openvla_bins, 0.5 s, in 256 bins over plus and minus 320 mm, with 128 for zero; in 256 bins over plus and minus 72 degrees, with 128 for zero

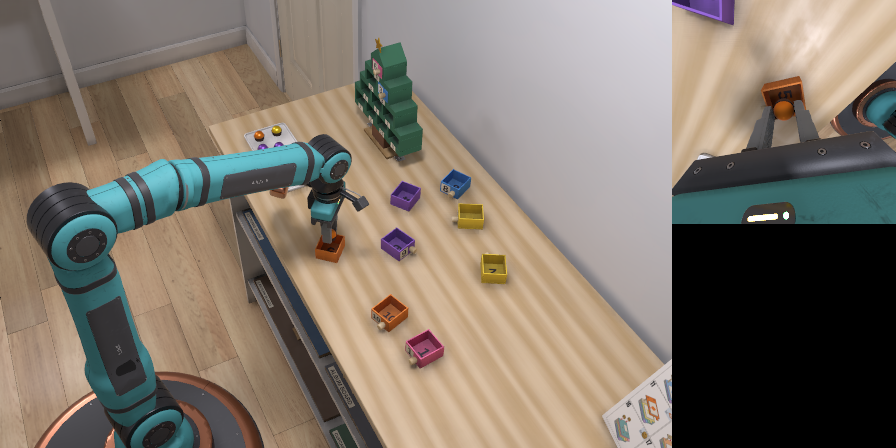R -14 19 1740, 3 70 72, -31 69 -66, 29. Base. Camera 1322, -3 -70 -71

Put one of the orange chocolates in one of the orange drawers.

128 138 138 128 129 128 61 128 128 128
